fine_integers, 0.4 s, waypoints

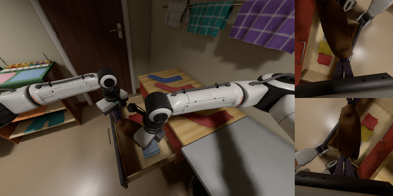R 340 -1 756, 6 10 -99, 77 -64 -2, 5. L 467 154 756, 1 4 -100, -77 63 2, 5. Base. Head 0 42. Camera 154 0 1197, 74 0 -67, 0 -100 0
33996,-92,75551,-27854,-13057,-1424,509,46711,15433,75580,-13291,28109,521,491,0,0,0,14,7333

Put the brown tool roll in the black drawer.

33009,7394,62185,-29332,-6208,-2433,431,51656,15921,62215,-6320,29748,1845,0,-23,-2,0,43,7340
